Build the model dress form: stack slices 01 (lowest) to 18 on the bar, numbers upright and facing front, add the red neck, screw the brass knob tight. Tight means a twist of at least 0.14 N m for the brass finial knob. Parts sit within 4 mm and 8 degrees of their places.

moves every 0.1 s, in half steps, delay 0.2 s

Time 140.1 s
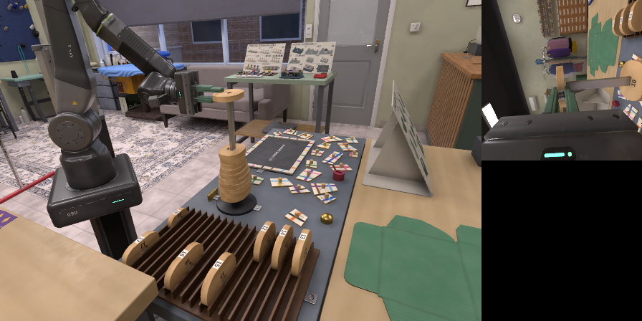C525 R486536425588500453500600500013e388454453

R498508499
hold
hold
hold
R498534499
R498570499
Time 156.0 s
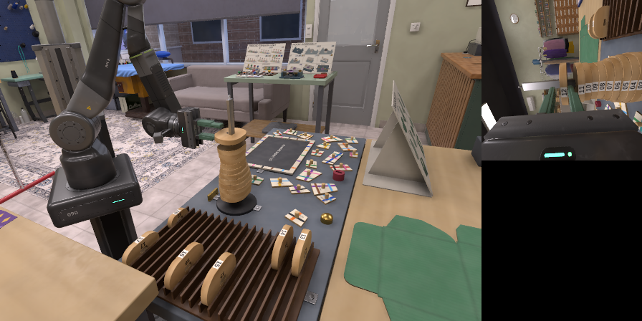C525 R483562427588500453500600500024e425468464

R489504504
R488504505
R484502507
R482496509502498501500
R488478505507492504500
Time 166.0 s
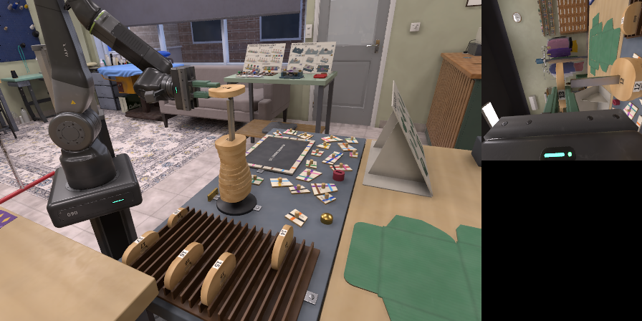C525 R483533426589500454500600500013e382453452

R498510499
R498510499
R498512499500502500500
R498512499
R498510499
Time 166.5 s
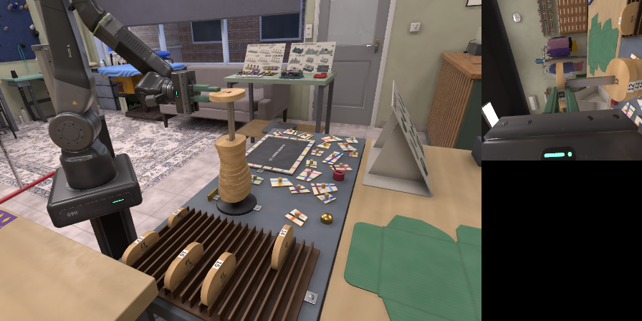C525 R483536426589500454500600500013e387453453

R498508499
hold
hold
hold
hold
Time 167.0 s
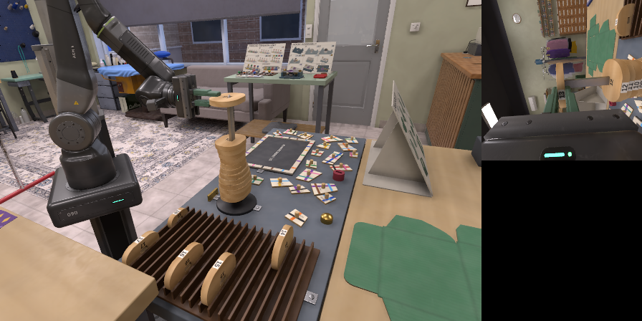C525 R483539426588500453500600500013e390454454

R498498499
hold
R497498497
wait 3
R500526500
R498552499
R500568500
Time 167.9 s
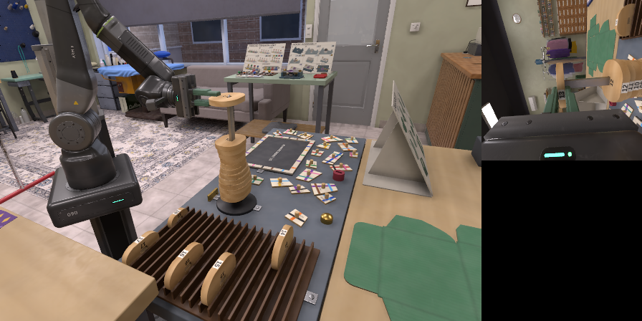C525 R483538426588500453500600500013e389454454

R498568499
R498560499
R498546499
R498526499
hold
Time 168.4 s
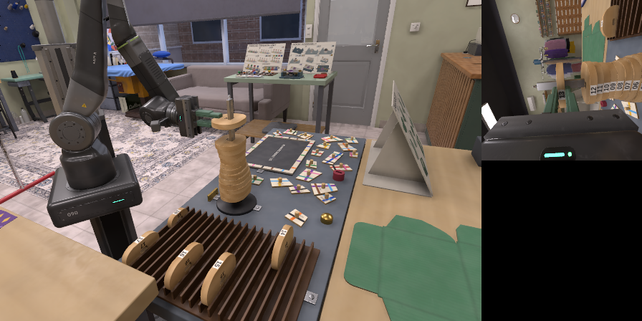C525 R483554426588500453500600500013e414462461

R497500497
hold
R498498499500500500511
hold
hold
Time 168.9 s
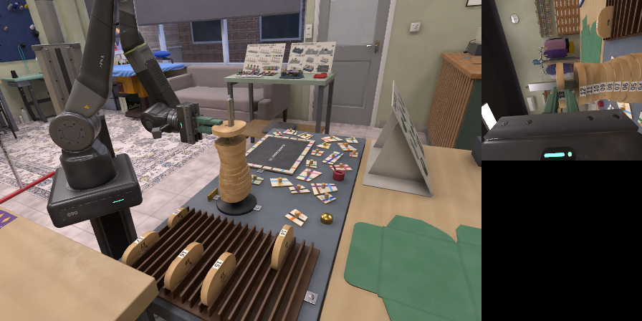C525 R483558426588500453500600500013e419465462

R498500499
hold
hold
hold
R494500500
R489502504
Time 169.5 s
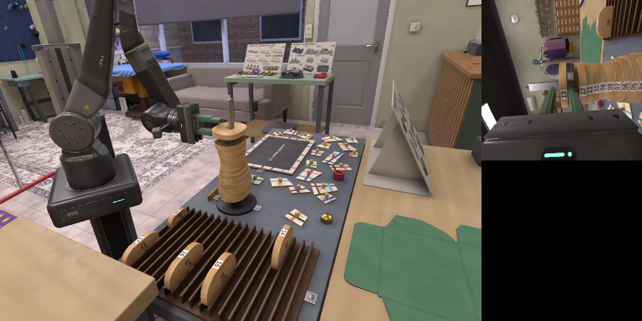C525 R483558426588500453500600500024e419465462

R488504505
R489504504
R489504504
R489502504
R488502505
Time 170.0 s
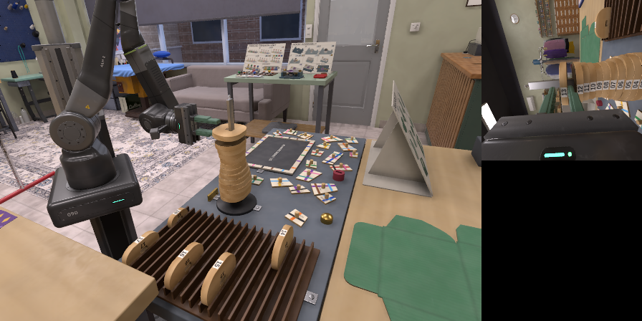C525 R481559427588500453500600500024e420465463

R486504504
R486504504
R486500507
R485484508503496500500
R487464512507490501500
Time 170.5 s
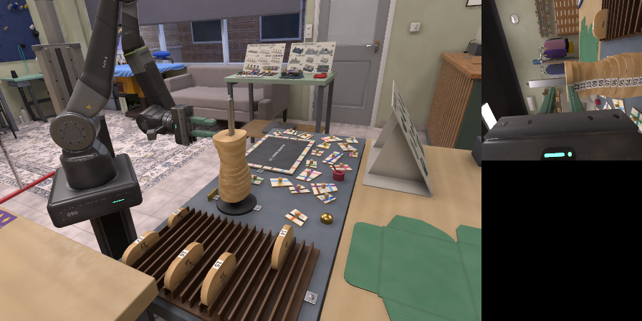C525 R478560429588500453500600500024e421466466

R500442518513480503500
R517428523519472508500
R543418521524468515500
R564414517524466521500
R578416503522468527500
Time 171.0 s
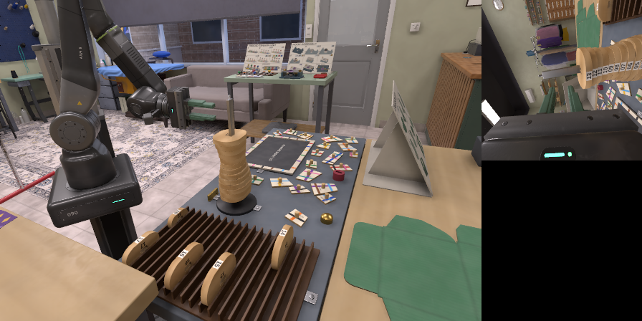C525 R481545434595511471493599513024e386453453

R584422487521472531500
R579440465518478534500
R571458447519484537500
R561490425516492543500
R549518405515498547500
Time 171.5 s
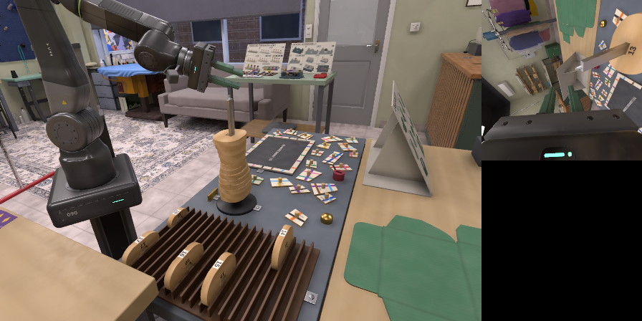C525 R500528430593537496465590525024e370452449

R533550397513502550500
R519570398508504549500
R509584406505506546500
R504590412502508544500
R500596416499508544500
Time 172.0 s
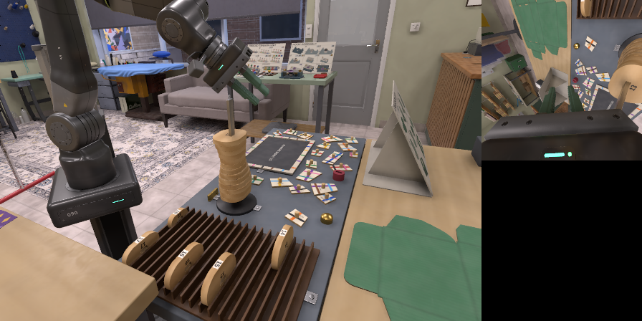C525 R510538405569573502431564534024e392454443

R500598419497508544500
R505598420497508544500
R508596423496508541500
R511594425499508538500
R514594428502508535500
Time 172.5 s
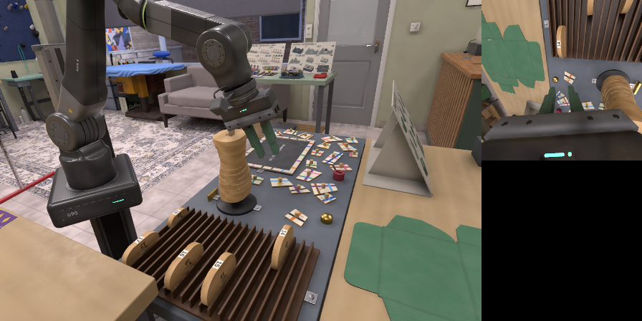C525 R512564383534594498414532539024e419466430

R514590434503508531500
R511582444504506527500
R506568458503506518500
R503554471502504513500
R500532484502502507500
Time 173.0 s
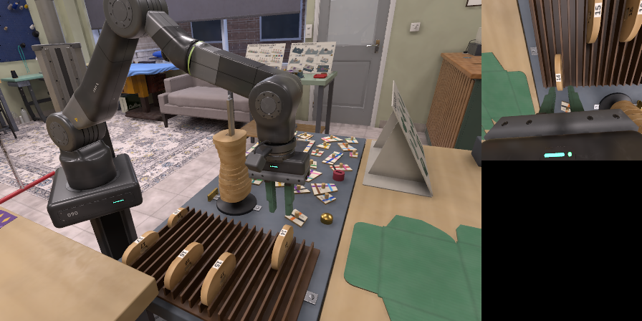C525 R516590365503600500411503546024e446491414

R500512494
hold
hold
hold
hold
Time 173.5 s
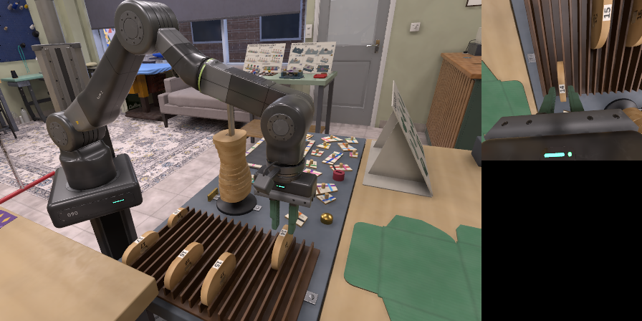C525 R516594362500600500411500546024e449496412

R497498503
hold
R497496503
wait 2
R499498502
R499504502
R499516502
R499528502
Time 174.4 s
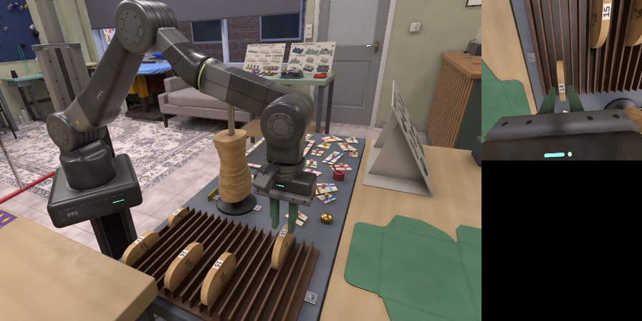C525 R516594363500600500411500546024e448496412

R497530503
R496524502
R497512500
hold
hold
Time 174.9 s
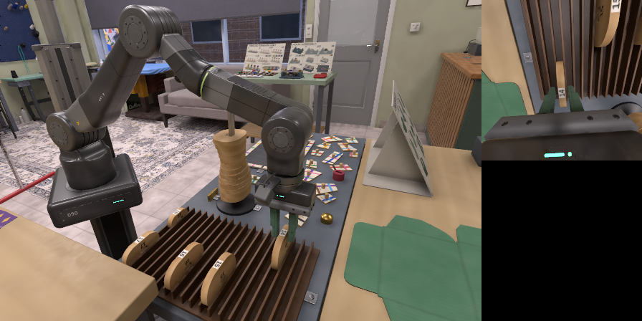C525 R516601363500600500411500546024e450498412

R497498500500500500476
hold
hold
hold
hold
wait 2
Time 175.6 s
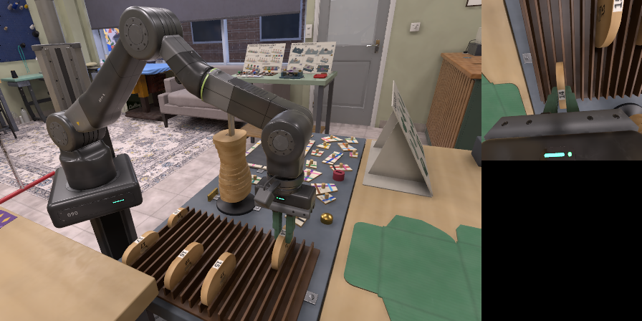C525 R516601363500600501411500546013e450499411

hold
R499466502
R499432502
R496402502
R495394503498500496500
R490392512496498483500
R482400524492496469500
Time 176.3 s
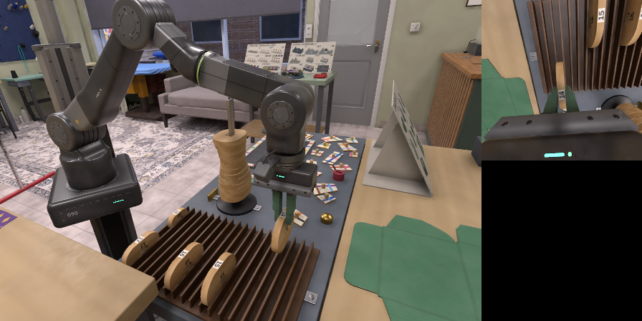C525 R516584363501600500411501546013e445491414

R475418536489494457500
R471438546489494451500
R467450551490494450500
R463450553490496450500
R458444556487498450500
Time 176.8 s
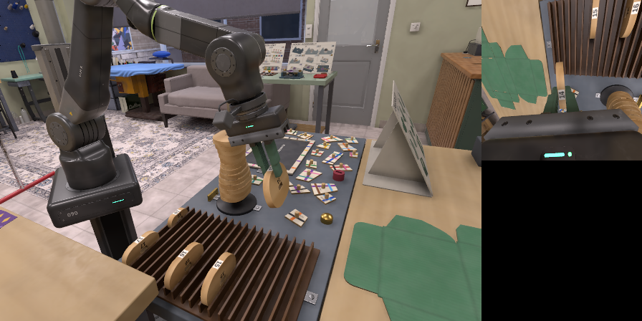C525 R511565372534594493415534541013e426471423

R455438559485498450500
R455428562483498452500
R457420563480500452500
R457416569479502453500
R458416574479502453500
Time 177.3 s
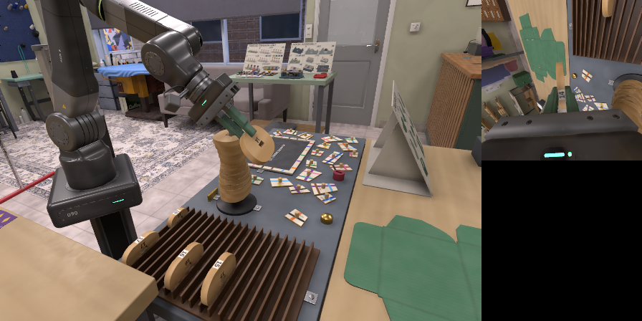C525 R500549387572567483439573532013e397456437

R460420579478504452500
R460428581476508454500
R462442585477512457500
R466460587477514459500
R476488584477516468500
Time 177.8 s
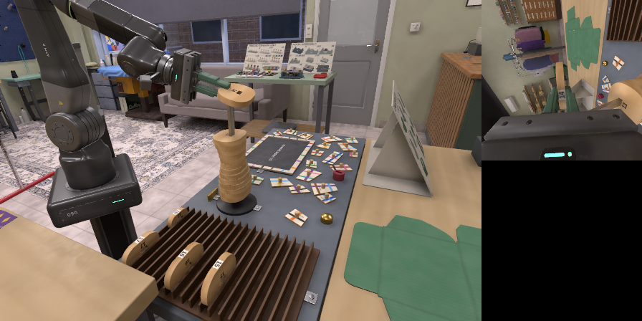C525 R489529407591526468478596516013e370452449

R486514575480518478500
R496532549486514488500
R501538524493506496500
R504526508
R503510503498500499500
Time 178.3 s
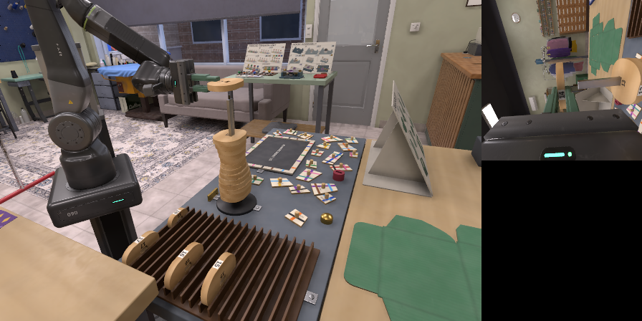C525 R484531425588501453500600501013e379452451

hold
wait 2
R498500499
R500502497
R500502494
hold
